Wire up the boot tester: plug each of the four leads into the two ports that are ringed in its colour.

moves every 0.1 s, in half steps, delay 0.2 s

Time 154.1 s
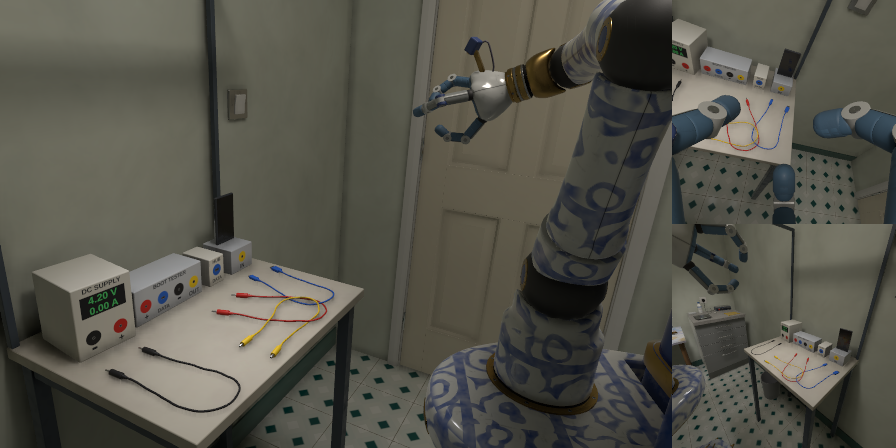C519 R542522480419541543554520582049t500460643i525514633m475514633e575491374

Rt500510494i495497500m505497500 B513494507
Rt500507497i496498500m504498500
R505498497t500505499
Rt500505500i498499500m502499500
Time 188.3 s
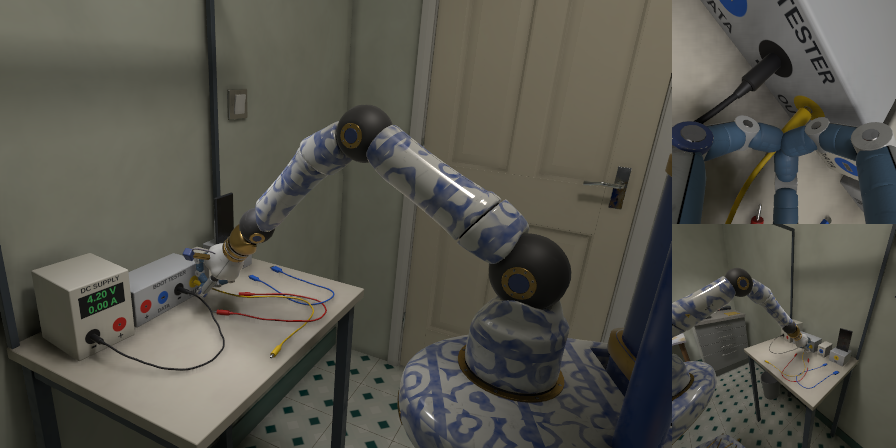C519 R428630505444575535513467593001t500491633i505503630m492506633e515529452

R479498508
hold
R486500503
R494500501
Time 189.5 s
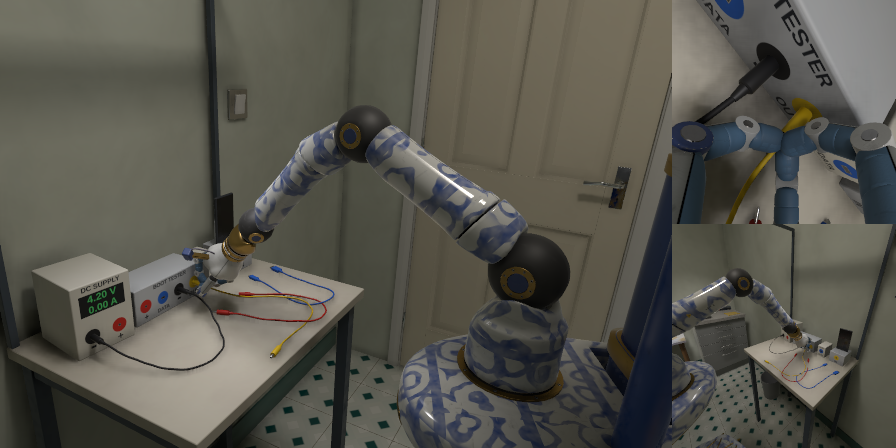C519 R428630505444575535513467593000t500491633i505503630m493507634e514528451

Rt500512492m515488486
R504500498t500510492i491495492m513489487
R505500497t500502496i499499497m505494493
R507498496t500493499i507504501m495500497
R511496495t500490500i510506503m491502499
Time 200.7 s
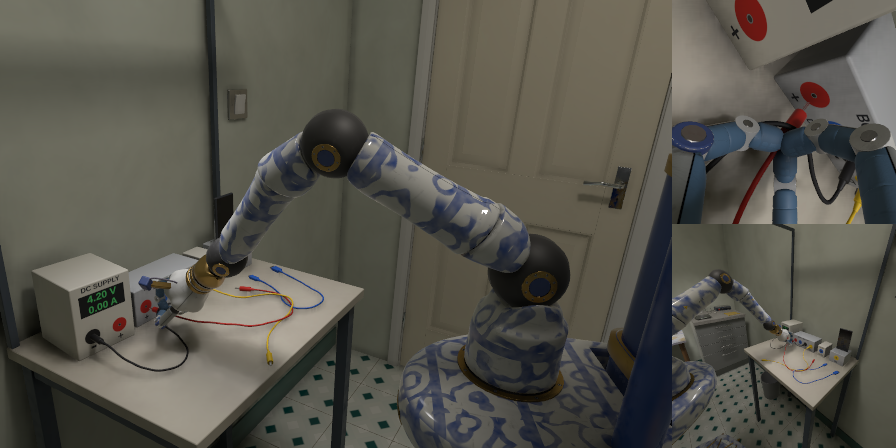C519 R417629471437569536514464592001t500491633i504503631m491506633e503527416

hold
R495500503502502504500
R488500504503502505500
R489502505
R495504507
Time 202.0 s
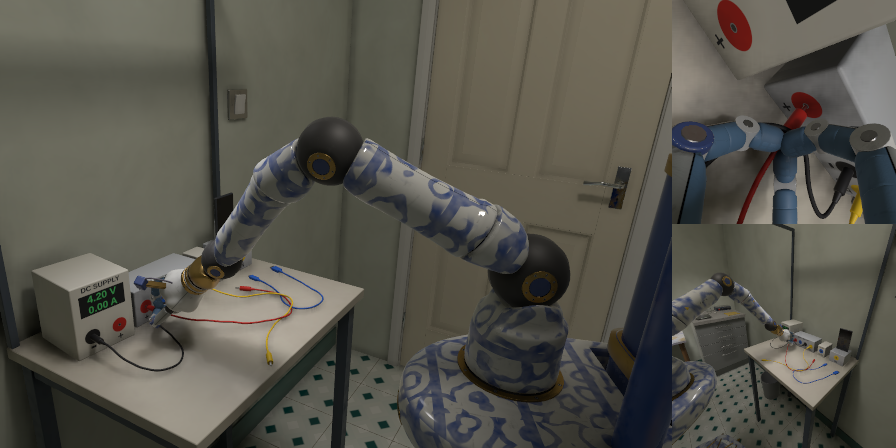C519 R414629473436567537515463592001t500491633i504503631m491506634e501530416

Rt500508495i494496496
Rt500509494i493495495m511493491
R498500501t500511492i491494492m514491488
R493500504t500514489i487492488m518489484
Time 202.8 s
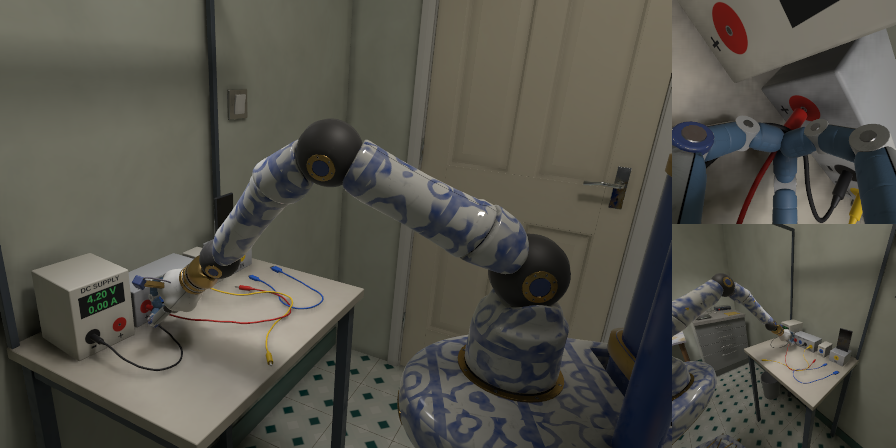C519 R412629474436567538515463592001t500491633i504503630m491506634e501531417

R483498511
hold
hold
R489500505
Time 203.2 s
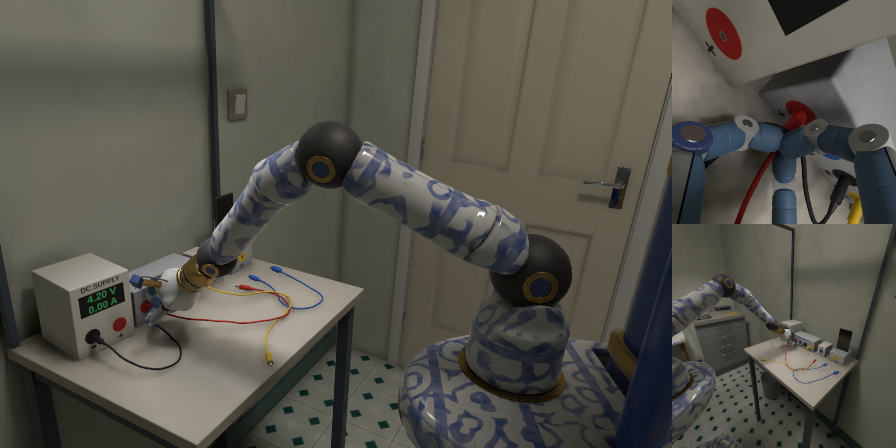C519 R411629474436568537515463592001t500490633i503503630m490506633e500531418

R495500503
R502500499
R506500499
R506500499
Rt500511493i491494493m514491489
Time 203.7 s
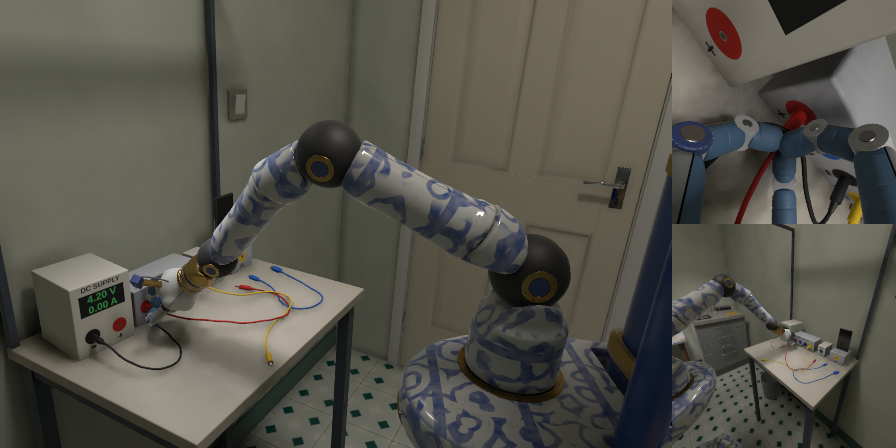C519 R411629474436567537515463592001t500491633i504503630m491506634e500531418

Rt500512491i489493491m515490487
Rt500511492i491494492m514491488
Ri491494492m513491488
R505500497t500505495i496497496m508494492
R507500496t500496498i506502500m499499497
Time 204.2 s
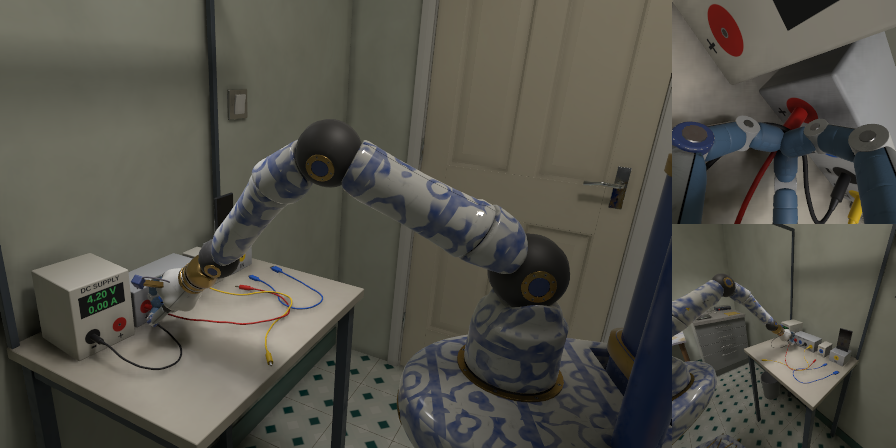C519 R412629474436567538515463592000t500491633i504503631m491506634e501531417

R511498495t500491499i511506502m493502499
R510494493t500491501i511506503m491503500
R510492493t500494501i508505502m492504501
R512486494m497502500
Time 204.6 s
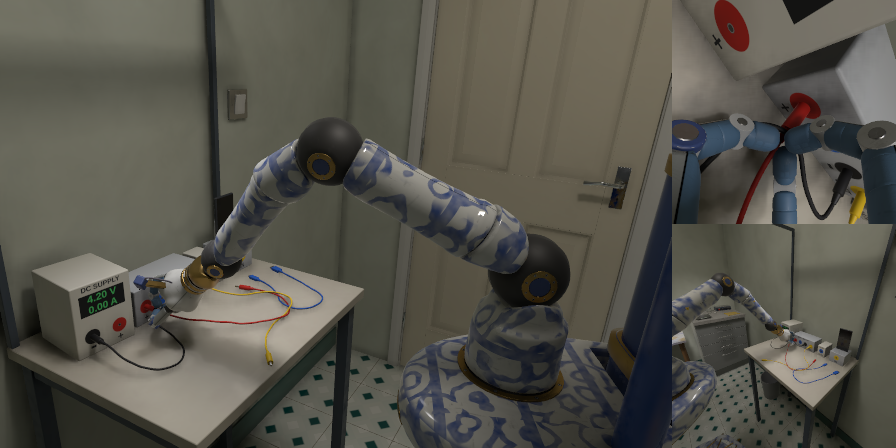C519 R414629473436567537515463592015t500484632i512507632m487507632e501529416

R521472496i501501500
R531464504500498500500
R551464526501496502500e532454519
R559472542502496504500e532460533
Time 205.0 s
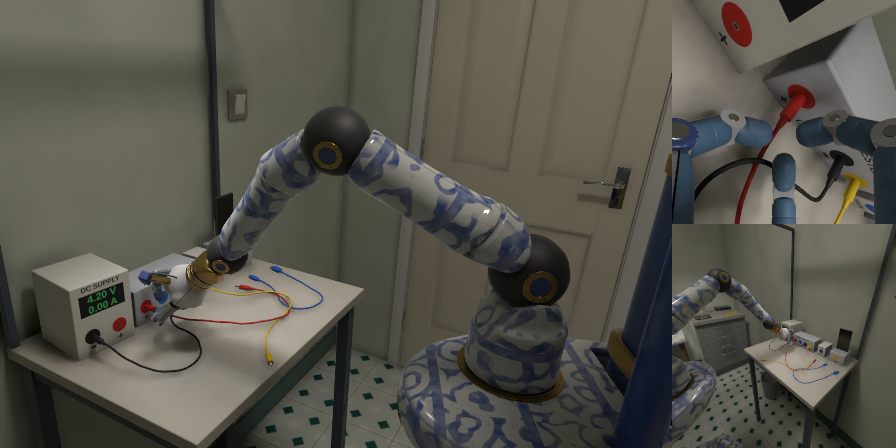C519 R418624472436567537515463592021t500481633i516509633m484509632e505523416

R538484530e522476525
R513494512
hold
hold
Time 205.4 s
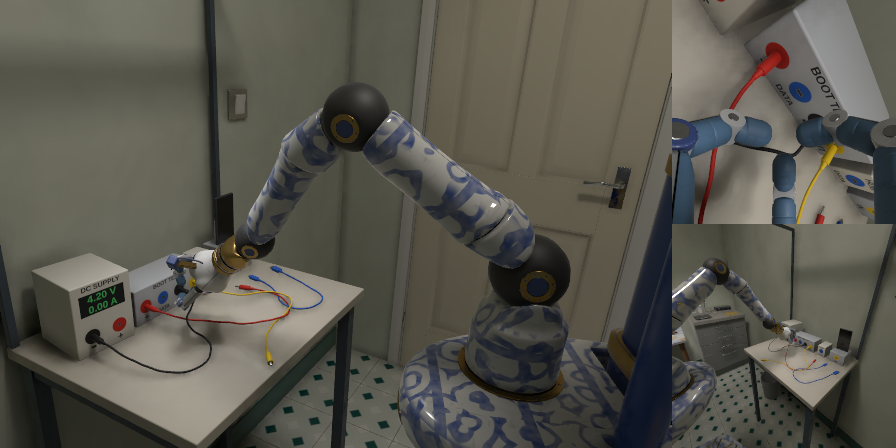C519 R426620478434565536514463592021t500481633i516509633m484509632e509518421

R514498515
R532496533
R550494549502496504500
R559494558504490507500
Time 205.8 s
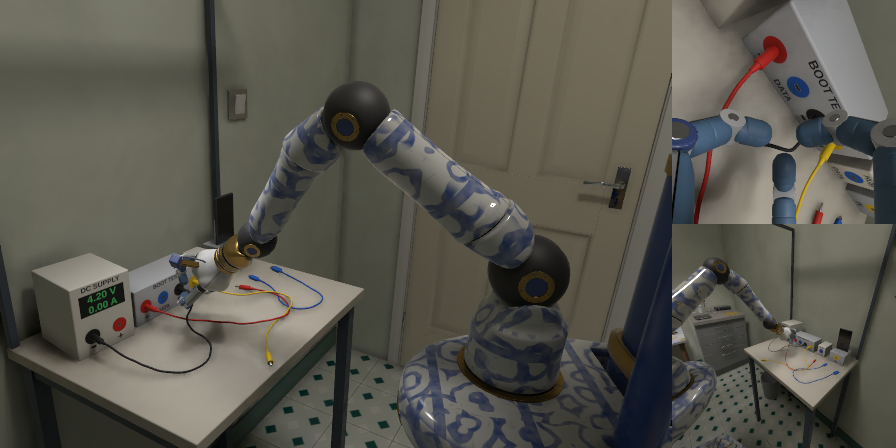C519 R430620481434565537514463592021t500481633i516509633m484509632e511516423

R563494567505488509500
R568496573504488507500e533494569
R570498576499488498500e542494573
R569500577495486489500e554492576
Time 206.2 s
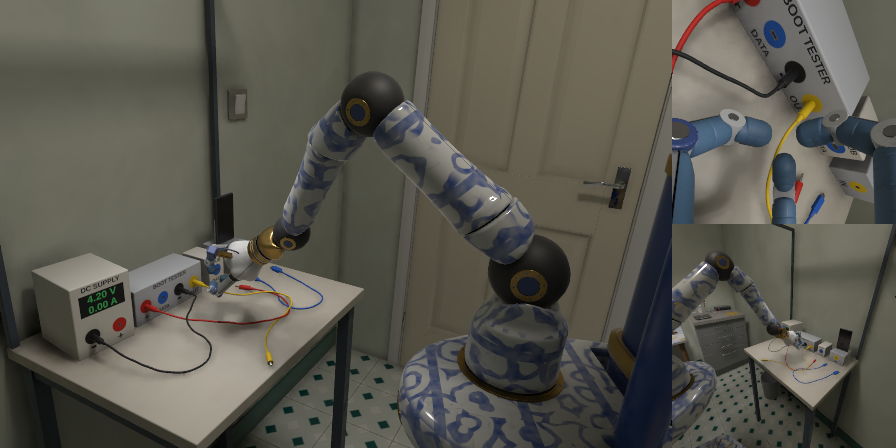C519 R443619495428561533509460591021t500481633i516509633m484509632e517514437

R563500576492486479500
R559502571490488471500e551498561
R551508570491492469500e515510535
R544518565491494469500e484526517
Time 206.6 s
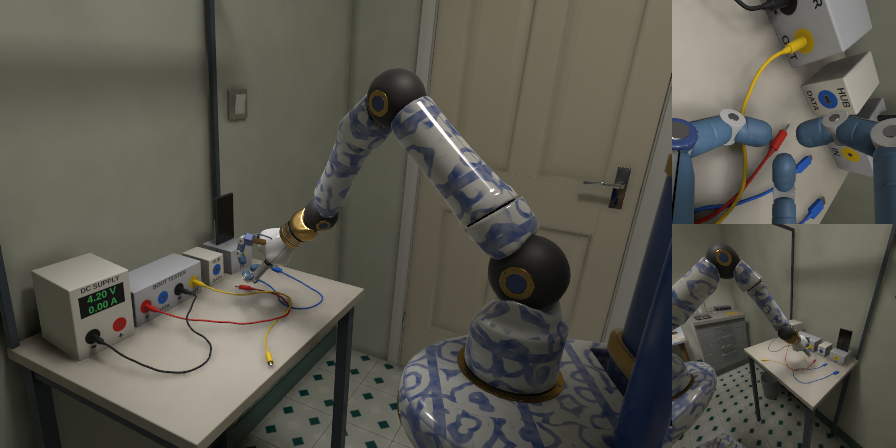C519 R457619510434571523495465594021t500481633i516509633m484509632e529513452

R523528545493496477500
R500534522495498487500
R490526507
R494512501
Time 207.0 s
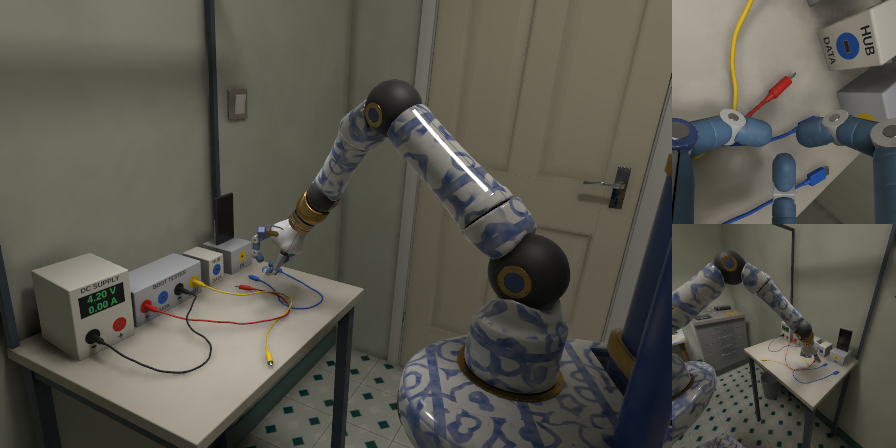C519 R463624520446582517487472595021t500481633i516510633m484509632e525519455

hold
hold
R485512497
R470526493
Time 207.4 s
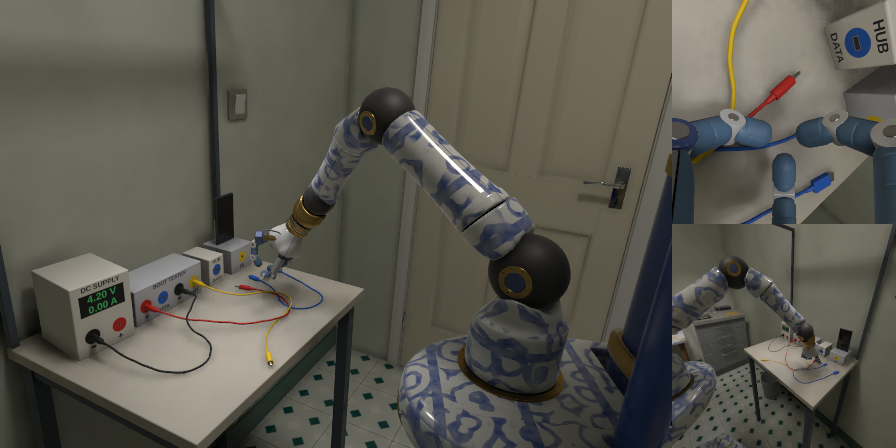C519 R462626521446583517487472595021t500481633i516509633m484509632e524521455

R463538494
R466540495500500500500
R476538497
R487530497
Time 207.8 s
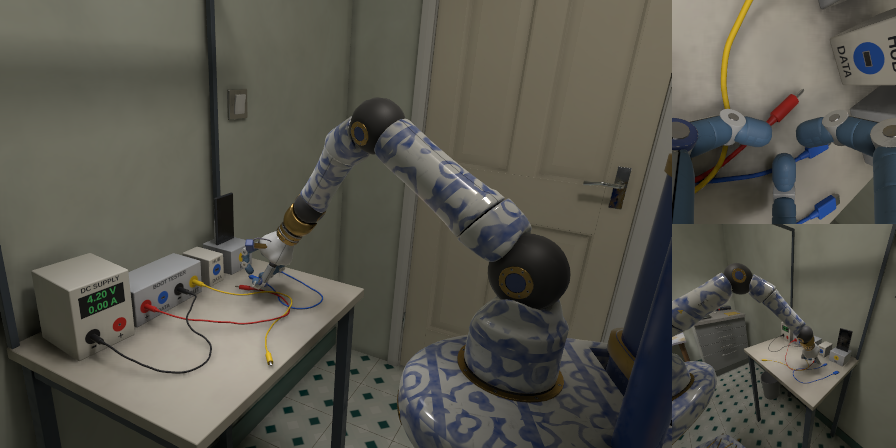C519 R455633520447583517487472595021t500481633i516510633m484509632e519527456

R496522500
R500514500
R500508500
hold
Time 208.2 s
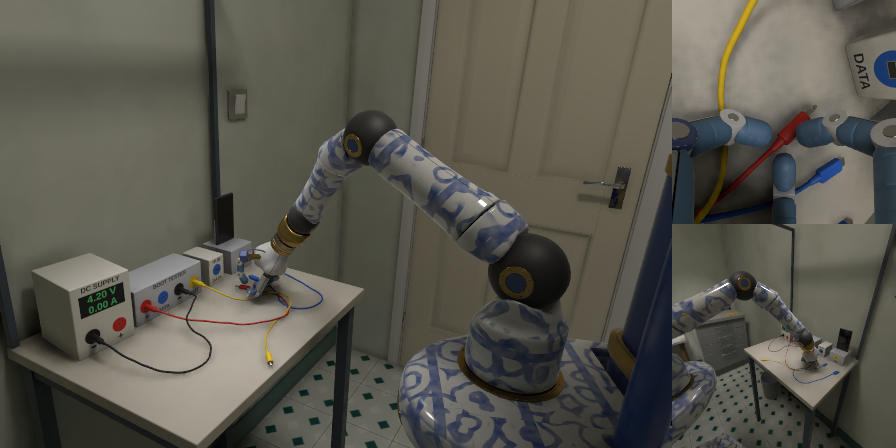C519 R454638519446583517487472595021t500482632i516509633m484509632e518531457

hold
R499506503t500505501i496497500m504497501
R497504504
Rt500502500i496497500m504497500
R496506506t500499499i495497500m505497500
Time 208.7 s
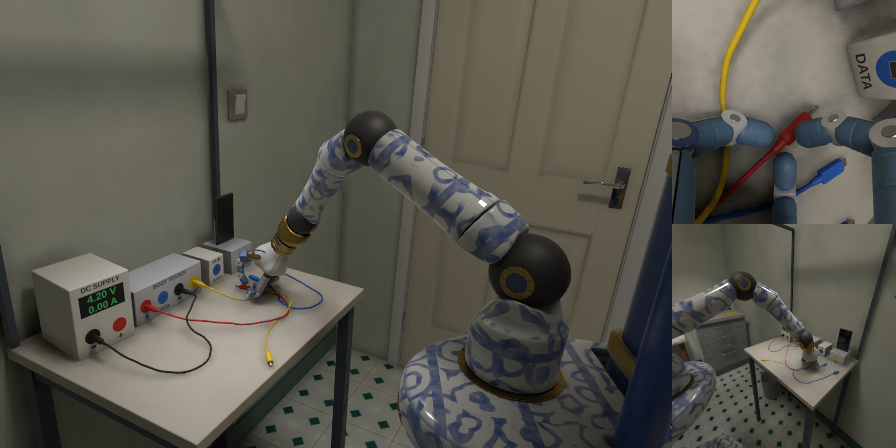C519 R454638519447583516487473595016t500484634i513508633m486508633e517531457

Ri495497500m505497500
R497506504i495497500m505497500
Rt500502499i498499498m502499498
Rt500505498i495497496m505497495
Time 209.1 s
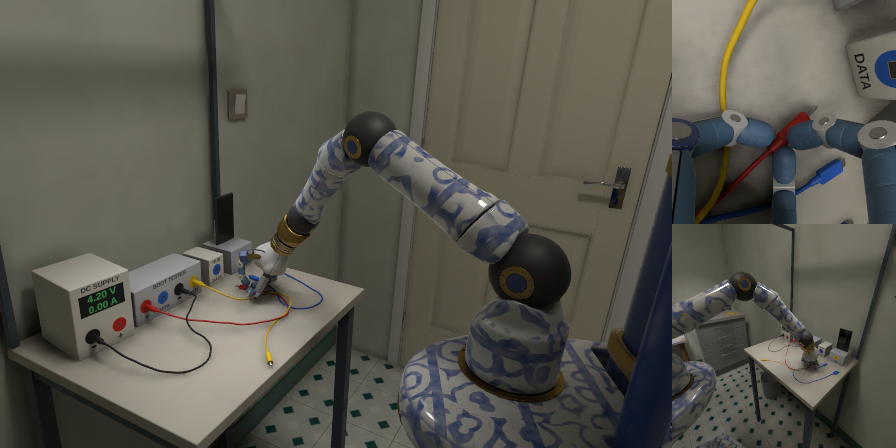C519 R453638520447583516487473595011t500482633i510505633m490506634e517531458

Rt500506498i494497496m506497495
hold
R499504503t500503499i497499499
R499500503t500503499
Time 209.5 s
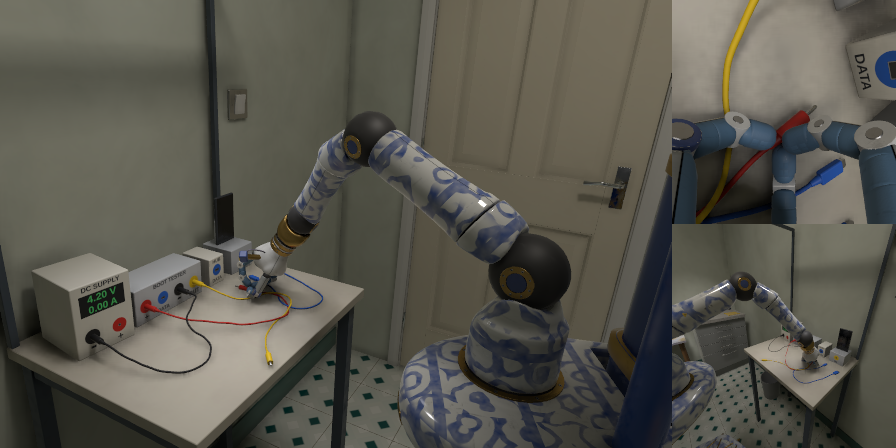C519 R453638519446583517487473595005t500486632i507503630m492505632e517531458

R499492503i498500500
R499482503t500504498i497499499m505497497
R500472500t500504498i496499498
R499468498
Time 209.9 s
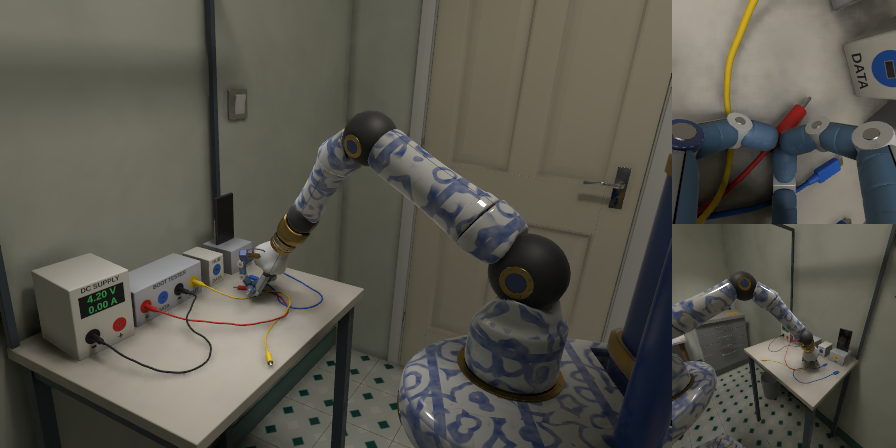C519 R453636520447583517487472595003t500487632i506502630m493505631e517530457

R500478500t500503499i498499499m504497498
hold
Ri497499499
hold
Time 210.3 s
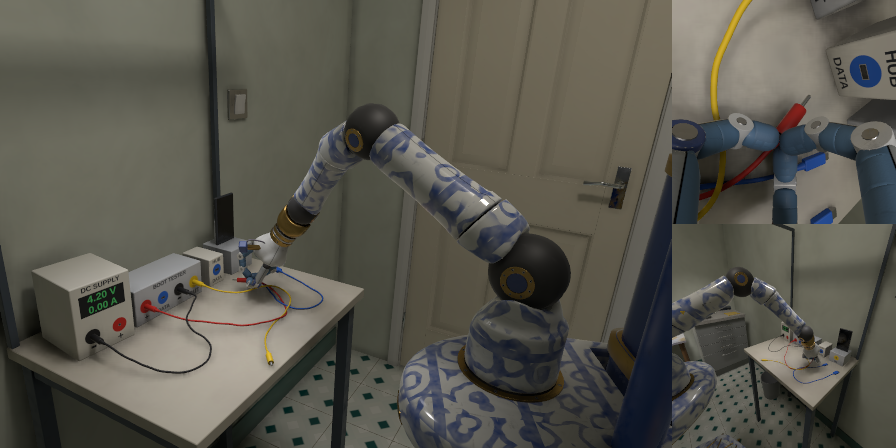C519 R453632520447583517487472595003t500487632i506502631m493505632e518528455

R501496497t500503498
R500480491
R499460480502500504500
R493456452505504513500m505496497e533446485
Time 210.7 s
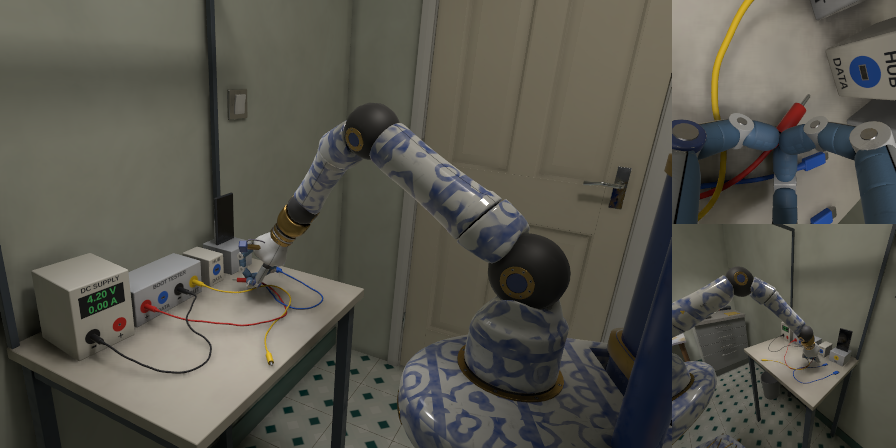C519 R453630519446583517487472595002t500487632i506502631m493505632e518526454

R488464423506508521500t500504498i496499498m506496496
R489478416506508521500t500505497i495498497m506495495e524454472
R491492421507508519500i494498496m507495494e485474445
R488498428507510519500i494498497m506494495e463488427
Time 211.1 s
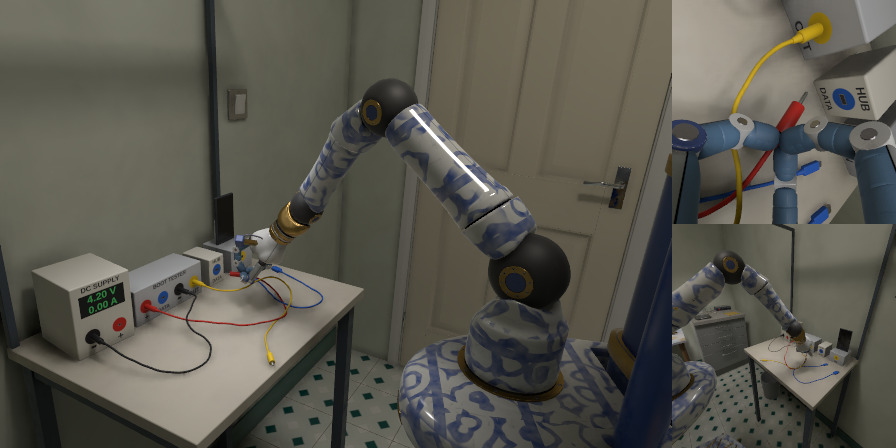C519 R451623505437574523495467594002t500488632i506502631m493505633e525515450

R483498419508512521500i495499497e454496409
R475498403510516520500t500505497i494499496m507494494
R464498395508520512500i494498496m508494494
R455500395504522503500t500507496i492498495m509493493
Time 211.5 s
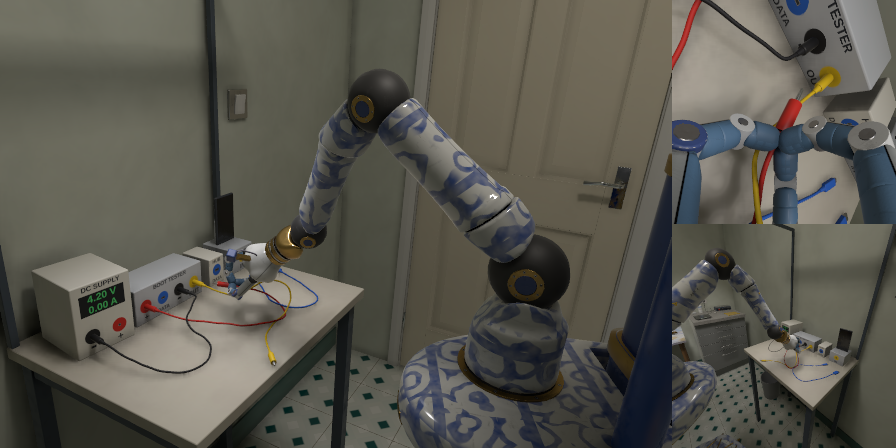C519 R447622487430563532508462592001t500488632i505501631m493505633e516514431

R443502397497522495500i491497494m510493492
R430502401493520490500
R422506408491518487500t500508495
R418508414488516486500t500507496i492497495m509493493
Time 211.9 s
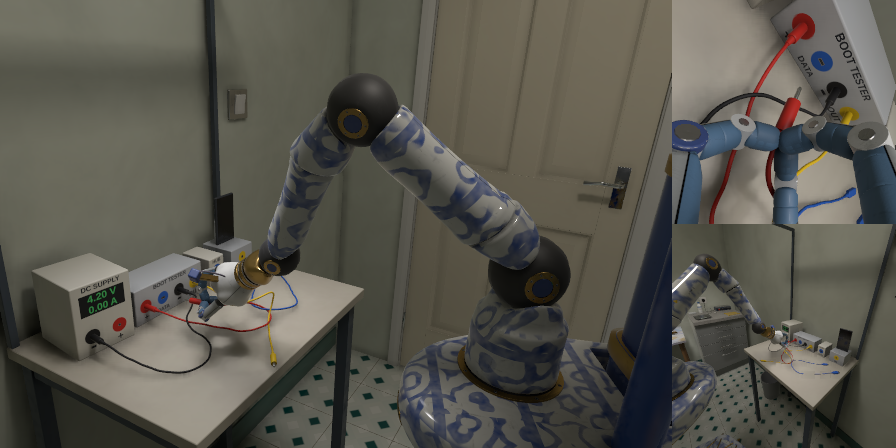C519 R435622466437565542521462590001t500488632i505501631m494506633e510516407

R420514426490512489500t500507495i491497494m510492492
R427520445494508492500t500506496i493498495m509493493
R441526472497504495500i493498496m508493494
R457526495
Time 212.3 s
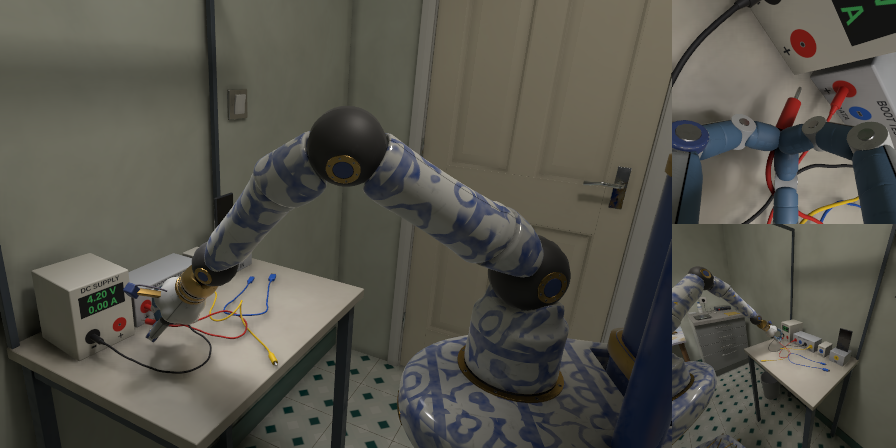C519 R418625451447573543526466590001t500488633i505501631m494506633e505527390

R474518506i493498495m509493493
Ri492497495
Ri493498495m508493493
hold
